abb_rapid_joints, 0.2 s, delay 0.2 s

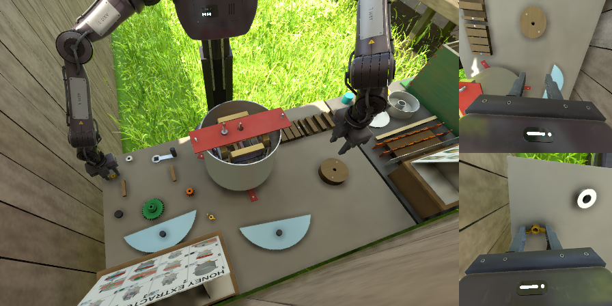R joints 63 55 -124 50 -34 19 -99, 416 -550 21, 0 0 -100, -34 94 0, 39. L joints 108 33 -129 65 -70 25 41, 603 314 325, 0 0 -100, 99 16 0, 39. Torso joints 814. Base. Camera 957 -88 945, -52 7 -85, 16 99 -1
T_ROB_R: MoveAbsJ [63.2,54.6,-124.3,49.5,-33.6,18.8,-99.4], vmax, fine, tool0;
T_ROB_R: g_MoveTo 38.6;
T_ROB_L: MoveAbsJ [107.9,32.8,-128.5,64.6,-70.2,25.5,40.6], vmax, fine, tool0;
T_ROB_L: g_MoveTo 39.4;
Set_torso [813.6];
Set_base [0.0,0.0,0.0];

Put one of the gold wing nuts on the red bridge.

T_ROB_R: MoveAbsJ [71.5,62.1,-122.9,62.4,-40.9,12.3,-105.2], vmax, fine, tool0;
T_ROB_R: g_MoveTo 28.6;
T_ROB_L: MoveAbsJ [108.0,32.9,-128.5,64.8,-70.2,25.4,40.6], vmax, fine, tool0;
Set_base [0.1,0.0,0.0];
